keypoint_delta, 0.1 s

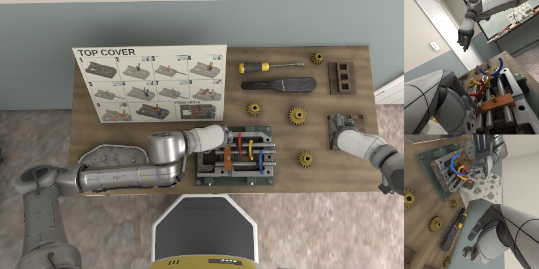R 384 856 189, 16 68 72, -98 3 20, 6, tips 16 35 134, 17 67 136, 7 47 80, -11 44 71. L 59 960 148, 33 94 8, -89 34 -31, 0, tips 22 -47 87, 19 -48 133, 6 -47 80, -11 -43 72. Base. Camera 1051, -1 98 18, 100 1 0

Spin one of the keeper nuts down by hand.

R501501501505499499496499500t500500500i499500500m500500500r500500500 L510501503500500501500500501t500499501i499494502m500500500r500500500
